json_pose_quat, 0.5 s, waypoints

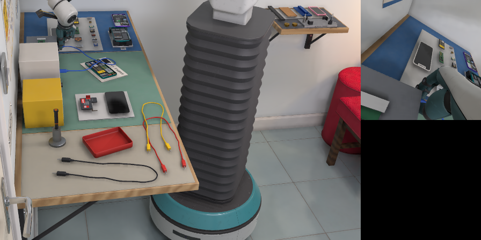R 207 -677 51, 6 -11 -99, -89 -46 0, 7, tips 13 35 124, 25 57 127, 6 59 126, -10 43 56, -22 42 51. Base. Camera 1886 428 1020, -79 -25 -56, -35 93 8
{"arm": {"position": [0.207, -0.677, 0.051], "rotation": [0.034, 0.853, -0.518, 0.053], "gripper": 0.007, "thumb": [0.013, 0.035, 0.124], "index": [0.025, 0.057, 0.127], "middle": [0.006, 0.059, 0.126], "ring": [-0.010, 0.043, 0.056], "little": [-0.022, 0.042, 0.051]}, "base": [0.000, 0.000, 0.000]}

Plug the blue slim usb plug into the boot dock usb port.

{"arm": {"position": [0.205, -0.678, 0.050], "rotation": [0.032, 0.854, -0.517, 0.054], "gripper": 0.000, "thumb": [0.014, 0.061, 0.114], "index": [0.020, 0.038, 0.119], "middle": [0.006, 0.048, 0.121], "ring": [-0.011, 0.043, 0.056], "little": [-0.021, 0.042, 0.052]}}
